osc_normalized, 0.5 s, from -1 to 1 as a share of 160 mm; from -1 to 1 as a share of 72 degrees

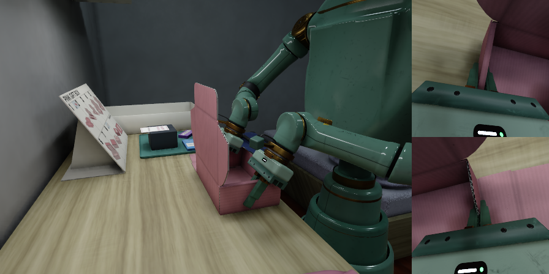R 450 -125 19, 48 0 -88, 0 -100 0, 3. L 443 112 27, 56 0 -83, 1 -100 1, 10. Base. Camera 672 586 355, -25 -92 -30, -97 26 -1

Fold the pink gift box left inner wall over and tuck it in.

[-0.022, 0.000, 0.010, 0.000, 0.000, 0.000, 1.00, 0.005, 0.002, 0.076, 0.001, -0.001, -0.003, 0.88, 0.000, 0.000, 0.000]
